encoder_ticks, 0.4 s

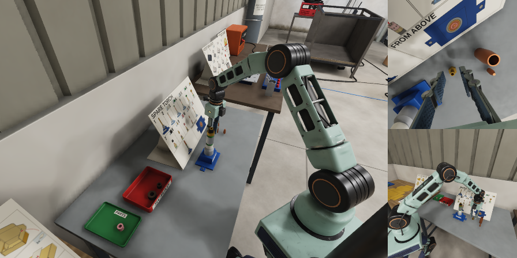R joints 4 45 5 84 -4 51 -20, 602 -8 56, 0 1 -100, 38 -93 0, 36. Torso joints 303. Base. Camera -54 491 721, 68 -40 -62, -49 -87 3
2097,2559,2105,3006,2001,2628,1817,36,303,0,0,2048

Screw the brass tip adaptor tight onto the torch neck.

2095,2585,2102,3013,1999,2592,1821,36,303,0,0,2048
